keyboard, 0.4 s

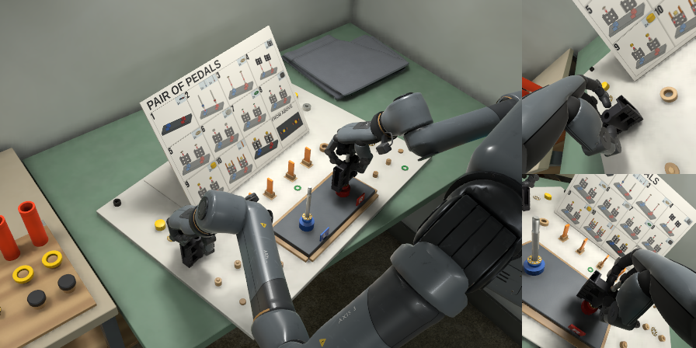R 198 932 961, -6 100 -5, -80 -2 60, 7, tips 17 28 108, 25 59 109, 6 45 63, -14 43 56. L -138 987 781, 0 100 0, 75 0 -66, 18, tips 17 -22 107, 26 -70 109, 6 -44 75, -13 -40 66. Base. Camera 1045, 0 71 71, 100 0 0

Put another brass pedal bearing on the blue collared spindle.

R> r3 z3 thumb -1 -7 1 index 1 9 4 L> x9 thumb 0 -3 0 index -1 6 0
